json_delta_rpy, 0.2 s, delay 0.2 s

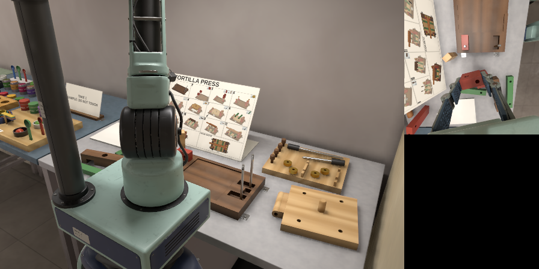R 391 308 1026, 1 1 -100, -96 -27 -1, 53. Base. Camera -404 -411 1500, 75 49 -45, 55 -84 0

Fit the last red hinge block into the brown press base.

{"arm": {"position": {"x": -15.6, "y": -16.0, "z": -4.5}, "rotation": {"roll": 0.1, "pitch": 0.0, "yaw": -15.9}, "grip": 0.32}}
